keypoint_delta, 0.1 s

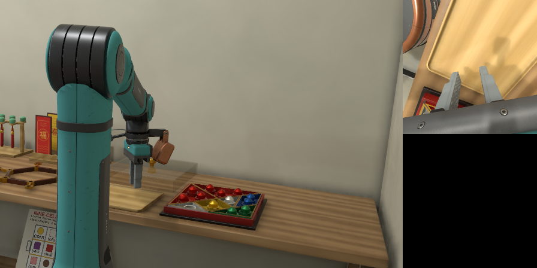R -169 402 1342, 1 100 0, -42 0 91, 32. Camera 468, 1 18 98, 100 -7 0

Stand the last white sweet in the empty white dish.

R422504508497501500497500500
